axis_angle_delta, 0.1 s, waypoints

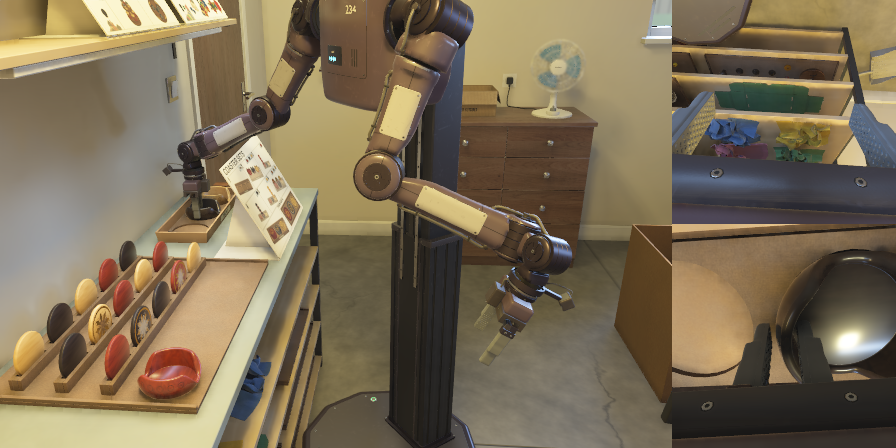R 281 -677 36, 0 0 -100, -57 -82 0, 20. L 86 411 70, 35 -29 -89, 64 77 0, 110. Base. Camera 820 1081 696, -48 -79 -37, -85 52 -2

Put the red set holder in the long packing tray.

right position: 0.1 0.0 1.6; rotation: -1.00 0.02 -0.09 0.3; gripper: 3.6
left position: 0.0 0.0 0.0; rotation: -0.33 0.35 0.87 0.2
base: 0.0 0.0 0.0
